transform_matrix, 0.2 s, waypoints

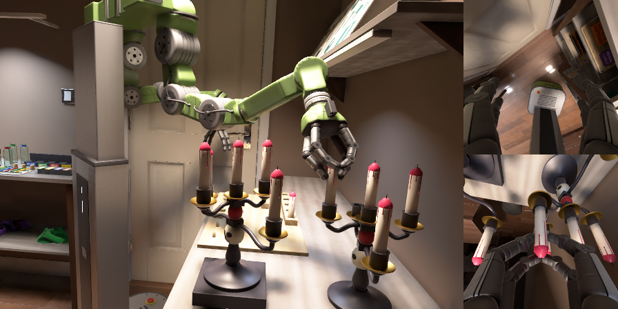R 97 -810 1087, -31 -56 -77, 87 -49 0, 18, tips 18 -16 147, 18 18 147, -18 7 144, -18 -7 143. L 546 180 966, 0 0 -100, 17 -99 0, 126, tips 18 74 147, 18 -74 147, -18 -74 147, -18 74 147. Base. Camera -474 -1161 1217, 63 75 -17, 77 -64 4
right matrix: 0.380 0.872 -0.310 0.097 0.669 -0.490 -0.558 -0.810 -0.638 0.005 -0.770 1.087; gripper: 0.018; thumb: 0.018 -0.016 0.147; index: 0.018 0.018 0.147; middle: -0.018 0.007 0.144; ring: -0.018 -0.007 0.143
left matrix: 0.985 0.172 -0.001 0.546 0.172 -0.985 0.002 0.180 0.000 -0.002 -1.000 0.966; gripper: 0.126; thumb: 0.018 0.074 0.147; index: 0.018 -0.074 0.147; middle: -0.018 -0.074 0.147; ring: -0.018 0.074 0.147
base: 0.000 0.000 0.000

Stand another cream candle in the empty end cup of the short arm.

right matrix: 0.380 0.871 -0.310 0.096 0.670 -0.490 -0.558 -0.810 -0.638 0.005 -0.770 1.086; gripper: 0.021; thumb: 0.018 -0.018 0.147; index: 0.018 0.020 0.147; middle: -0.018 0.009 0.144; ring: -0.018 -0.009 0.143
left matrix: 0.985 0.172 -0.001 0.546 0.172 -0.985 0.002 0.180 -0.001 -0.002 -1.000 0.966
